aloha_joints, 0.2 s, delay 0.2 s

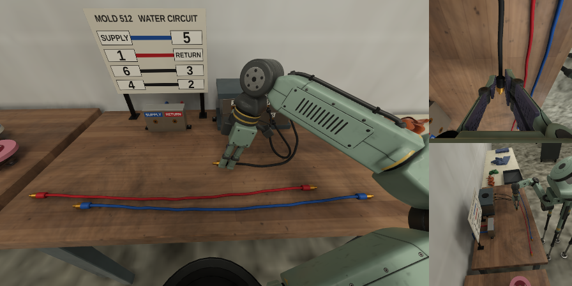R joints 83 106 -61 121 129 -94 -41, 560 -51 79, 0 24 -97, -100 3 0, 16. Torso joints 558. Base. Head -2 40. Camera 241 -3 417, 76 -3 -64, -4 -100 0
[1.453, 1.849, -1.073, 2.115, 2.246, -1.645, -0.713, 0.14, 0.558, 0.000, 0.000, 0.000, -0.036, 0.700]

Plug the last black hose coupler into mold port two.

[1.465, 1.919, -1.100, 2.019, 2.215, -1.601, -0.503, 0.00, 0.558, 0.000, 0.000, 0.000, -0.036, 0.699]
